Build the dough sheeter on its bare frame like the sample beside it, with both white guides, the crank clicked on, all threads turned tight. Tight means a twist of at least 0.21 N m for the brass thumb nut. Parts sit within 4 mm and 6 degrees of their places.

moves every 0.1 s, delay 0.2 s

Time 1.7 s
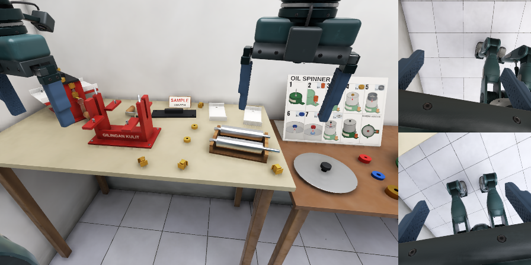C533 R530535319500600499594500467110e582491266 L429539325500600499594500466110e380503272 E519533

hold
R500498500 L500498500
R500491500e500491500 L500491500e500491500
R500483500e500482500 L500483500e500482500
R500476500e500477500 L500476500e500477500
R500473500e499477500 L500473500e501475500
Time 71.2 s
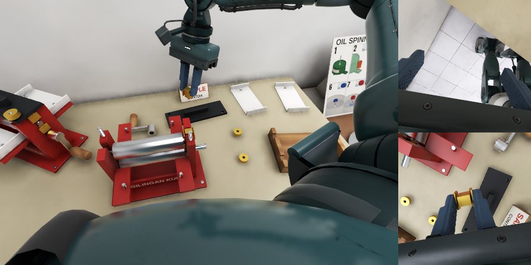C551 R488581350485597479417500556024e569518338 L379533238500600500585500553110e391497167 E467551

R459488453500472500500
R457490455500474500500
R456491457499476500500
R453494460499477501500
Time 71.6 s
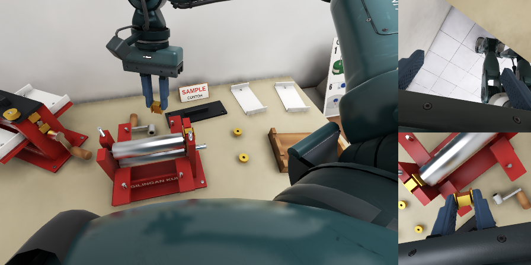C551 R471575330496597475402500518024e551512341 L379532238500600500585500553110e391497167 E467551

R453496462500480501500
R460498471500485500500
R470499481500490500500
R484500491
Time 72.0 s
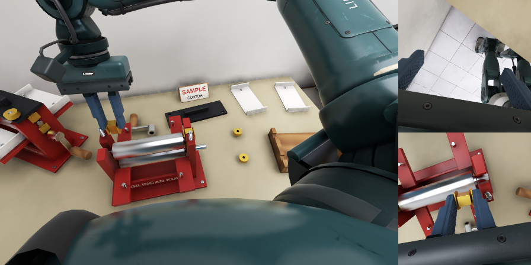C551 R452573313504596474401500486024e527511339 L379532238500600500585500553110e391497167 E467551

R495500497500499501500
hold
hold
hold
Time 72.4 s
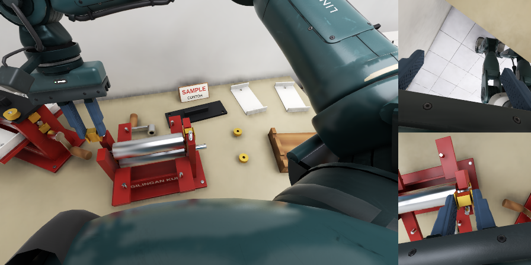C551 R446573309505596474402500480024e517511336 L379532238500600500585500553110e391497167 E467551

R500500500
R500503501
R501509501500499499500
R502513501
R501513501
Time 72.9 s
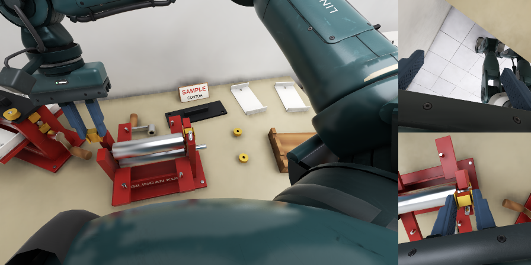C551 R446574310505596474402500480024e517512337 L379532238500600500585500553110e391497167 E467551

R500511500
R500511500
R500512500
R500511500
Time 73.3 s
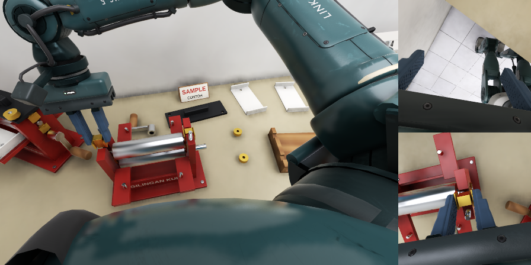C551 R446579310506596474402501479024e517514337 L379532238500600500585500553110e391497167 E467551

R500509500
R500507500
R500506500
hold
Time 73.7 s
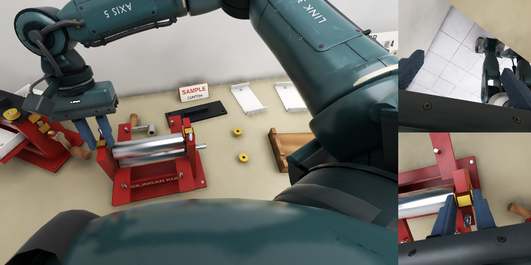C551 R446584310506596474402501479024e516516338 L379532238500600500585500553110e391497167 E467551

hold
R500502500500500500511
hold
hold
hold
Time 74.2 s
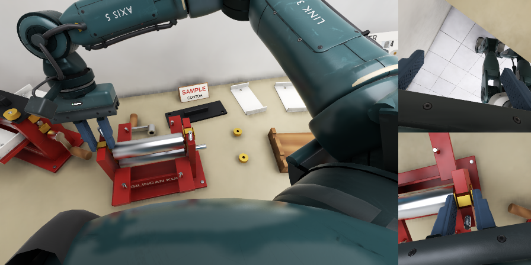C551 R446584310506596474402500479024e516517338 L379532238500600500585500553110e391497167 E467551

R501490500500502500500
R502472500500504500500e506481497
R512461505502509500500e519474499
R528465515503515501500e539476504
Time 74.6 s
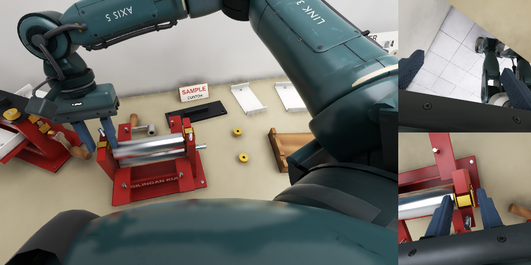C551 R446584310506596474402501480035e516516338 L379532238500600500585500553110e391497167 E467551

R541479528504520501500
R547495538504523500500
R546508542504526499500
R544515544505528499500
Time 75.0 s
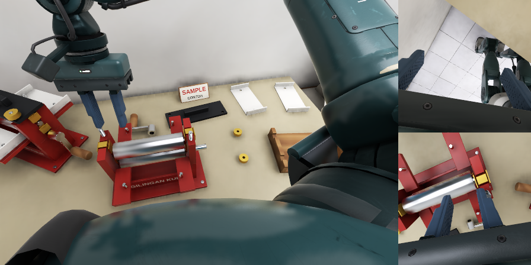C551 R457570316500597477400500500035e531507339 L379533238500600500585500553110e391497167 E467551

R543518546505529498500
R542520546505529497500
R541522547505529497500
R540524547505529497500e530508495
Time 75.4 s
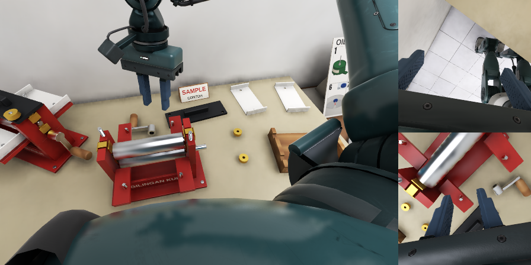C551 R476575334494599485408500539035e554509340 L379533238500600500585500553110e391497167 E467551

R539525547504528496500
R538525547504527496500
R537527548503525496500e515520500
R536528548503523496500e510520501
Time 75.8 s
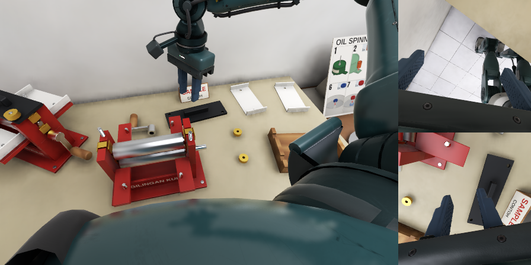C551 R493585354494600494433500574035e567513338 L379533238500600500585500553110e391497167 E467551

R531526542502519496500
R523520533502514497500
R513513521501508498500
R505505509
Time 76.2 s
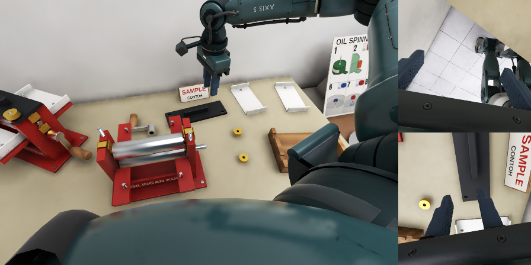C551 R508597374499600499461500592035e572521338 L379532238500600500585500553110e391497167 E467551

hold
hold
R500500500
R498501500
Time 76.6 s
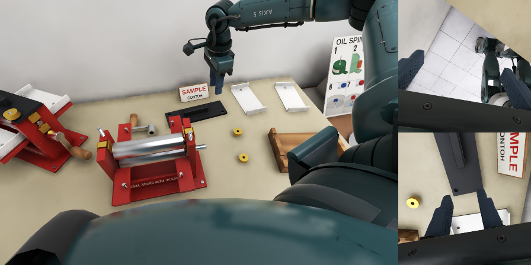C551 R511600379501600500467500595035e571522338 L379532238500600500585500553110e391497167 E467551

R489506496
R479511493
R471518490500500501500
R469524490
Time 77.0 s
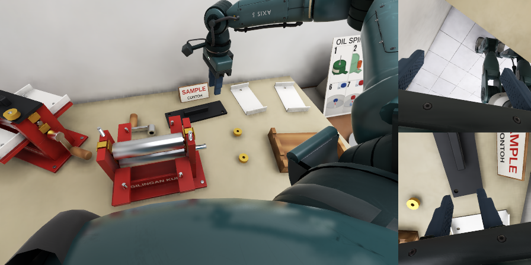C551 R509601379501600500467500595035e569522339 L379532238500600500585500553110e391497167 E467551

R473531491
R480534493
R489531496
R496524499
